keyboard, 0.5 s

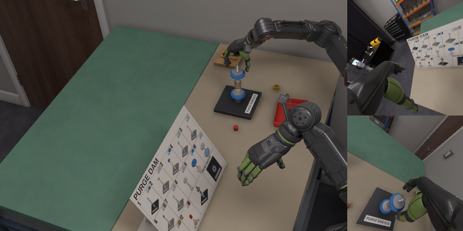R 121 1251 1510, 0 100 0, -84 0 54, 66, tips 15 6 125, 24 87 126, 6 87 126, -10 40 61, -22 40 55. L 131 1095 860, 0 100 0, 98 0 21, 96, tips 15 12 123, 21 -106 124, 4 -106 125, -13 -107 122, -28 -104 102. Base. Camera 1459, -7 70 71, 99 10 0

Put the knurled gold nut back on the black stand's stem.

R> d37 f5 w15 x2 middle 0 -1 0 ring 0 0 3 little 0 -1 3
